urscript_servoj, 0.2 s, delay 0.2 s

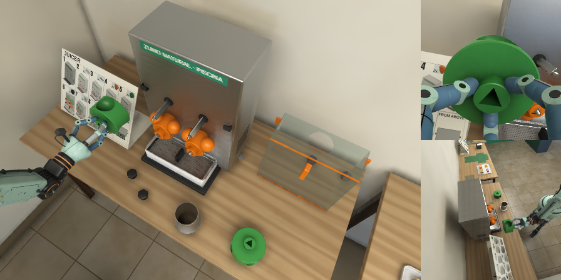R joints -3 23 119 31 -66 95, 622 -83 306, 91 -42 0, -39 -86 -33, 33, tips 0 -24 146, 22 13 146, -21 12 145. Torso joints 198. Base. Camera 105 -494 1095, 53 4 -84, 10 -99 2
servoj([-0.0533, 0.3972, 2.0769, 0.5330, -1.1473, 1.6608])
rq_move(196)
set_thumb([0.000, -0.024, 0.146])
set_index([0.022, 0.013, 0.146])
set_middle([-0.021, 0.012, 0.145])
set_torso([0.198])
set_base([0.000, 0.000, 0.0000])

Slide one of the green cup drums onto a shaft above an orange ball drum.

servoj([-0.0543, 0.3981, 2.0772, 0.5325, -1.1527, 1.6611])
rq_move(223)
set_thumb([0.000, 0.002, 0.132])
set_index([-0.008, -0.007, 0.125])
set_middle([0.008, -0.005, 0.126])
set_base([-0.029, -0.062, 0.0000])
